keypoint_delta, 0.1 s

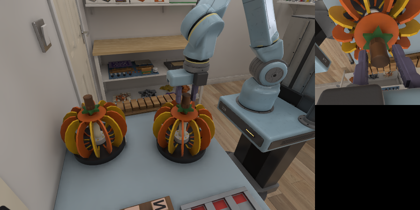R 105 266 437, -1 100 0, -96 -1 -26, 37. Camera 1311, 0 56 83, 100 -1 0

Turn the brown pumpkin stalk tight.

R494500507485500518517500481
